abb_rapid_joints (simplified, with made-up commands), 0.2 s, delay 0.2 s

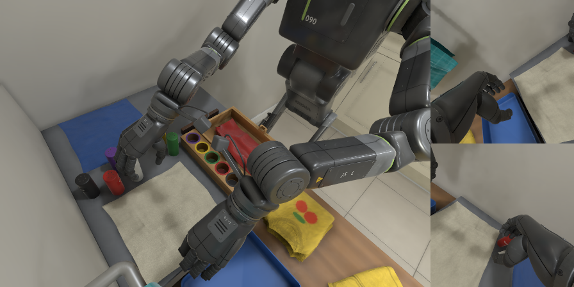R joints 57 -3 -32 57 3 -73 33, 674 -50 144, 7 0 -100, 100 -7 7, 49, tips 15 15 124, 21 79 125, 4 79 125, -13 80 122, -28 82 110. L joints 68 21 -57 56 44 -61 27, 689 172 144, 1 -4 -100, -100 7 -1, 50, tips 15 -15 124, 21 -79 125, 4 -79 125, -13 -79 122, -27 -81 109. Torso joints 345. Base. Camera 782 243 608, -48 -40 -78, -71 70 8
T_ROB_R: MoveAbsJ [56.6,-3.0,-31.6,57.4,3.3,-73.0,33.2], v10, fine, tool0;
T_ROB_R: g_MoveTo 49.4;
T_ROB_R: Set_thumb [14.9,14.7,124.1];
T_ROB_R: Set_index [21.4,78.9,125.3];
T_ROB_R: Set_middle [3.7,79.3,125.4];
T_ROB_R: Set_ring [-12.8,79.9,121.7];
T_ROB_R: Set_little [-27.9,81.6,109.6];
T_ROB_L: MoveAbsJ [67.6,20.7,-57.1,56.3,44.1,-61.4,27.1], v10, fine, tool0;
T_ROB_L: g_MoveTo 49.6;
T_ROB_L: Set_thumb [15.2,-14.6,124.1];
T_ROB_L: Set_index [21.2,-79.3,125.4];
T_ROB_L: Set_middle [4.0,-79.0,125.4];
T_ROB_L: Set_ring [-12.7,-79.3,121.5];
T_ROB_L: Set_little [-27.1,-81.3,109.5];
Set_torso [345.3];
Set_base [0.0,0.0,0.0];

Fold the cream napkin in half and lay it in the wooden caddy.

T_ROB_R: MoveAbsJ [56.2,-3.8,-29.1,59.8,1.3,-74.7,31.7], v150, fine, tool0;
T_ROB_R: Set_thumb [15.0,15.1,124.1];
T_ROB_R: Set_index [21.3,78.7,125.3];
T_ROB_R: Set_middle [3.7,78.6,125.4];
T_ROB_R: Set_ring [-12.7,79.4,121.7];
T_ROB_R: Set_little [-27.8,81.3,109.5];
T_ROB_L: MoveAbsJ [66.2,20.4,-51.8,58.8,40.3,-64.0,26.1], v150, fine, tool0;
T_ROB_L: g_MoveTo 49.7;
T_ROB_L: Set_thumb [15.5,-14.7,124.1];
T_ROB_L: Set_index [21.1,-79.1,125.5];
T_ROB_L: Set_middle [4.0,-78.5,125.3];
T_ROB_L: Set_ring [-12.7,-78.9,121.6];
T_ROB_L: Set_little [-27.1,-81.2,109.4];
Set_torso [306.3];
Set_base [-0.1,0.2,0.0];
